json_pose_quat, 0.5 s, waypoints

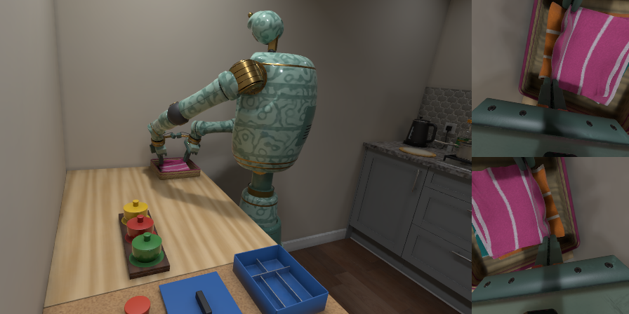R 478 -66 54, 39 -4 -92, 73 -59 34, 2. L 556 45 51, 14 -37 -92, -78 53 -33, 3. Base. Camera -367 1201 537, 38 -88 -28, -90 -42 10
{"right": {"position": [0.478, -0.066, 0.054], "rotation": [0.107, 0.875, 0.440, 0.168], "gripper": 0.002}, "left": {"position": [0.556, 0.045, 0.051], "rotation": [0.021, 0.443, -0.874, 0.199], "gripper": 0.003}, "base": [0.000, 0.000, 0.000]}

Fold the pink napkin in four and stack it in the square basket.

{"right": {"position": [0.479, -0.067, 0.050], "rotation": [0.109, 0.875, 0.440, 0.172]}, "left": {"position": [0.558, 0.043, 0.047], "rotation": [0.018, 0.441, -0.873, 0.205], "gripper": 0.005}}
